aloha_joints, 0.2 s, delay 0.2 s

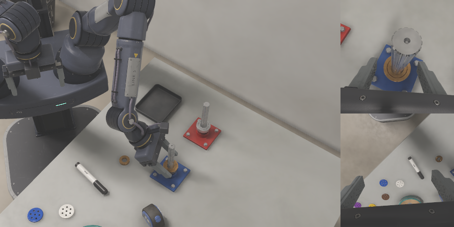R joints -55 27 -13 71 -9 97 43, 377 23 1151, 0 0 -100, 0 100 0, 110. L joints 4 35 5 103 -81 55 -65, 536 338 882, 31 54 -78, 86 -50 0, 65. Torso joints 460. Camera 1245 100 2159, -56 18 -81, 27 96 3
[0.067, 0.605, 0.093, 1.789, -1.418, 0.951, -1.129, 0.59, -0.963, 0.466, -0.229, 1.234, -0.154, 1.692, 0.745, 1.00, 0.460]

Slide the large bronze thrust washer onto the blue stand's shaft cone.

[0.011, 0.480, 0.143, 1.774, -1.283, 1.065, -1.262, 0.59, -0.963, 0.466, -0.229, 1.234, -0.154, 1.692, 0.745, 1.00, 0.460]
